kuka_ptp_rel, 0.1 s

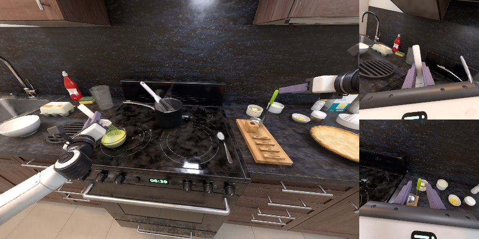R joints 110 87 -95 97 77 -45 17, 601 -528 240, 88 -4 -47, -4 -100 0, 50. L joints 37 52 -50 116 155 65 -70, 635 318 140, 97 24 -1, 22 -85 47, 19. Torso joints 361. Base. Head -6 35. Camera 158 -9 432, 82 -8 -57, -10 -99 0

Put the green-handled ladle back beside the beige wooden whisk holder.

L: PTP_REL {A1 0.10, A2 0.44, A3 0.18, A4 1.15, A5 0.26, A6 0.69, A7 -0.50}
L: GRIP(0.0)
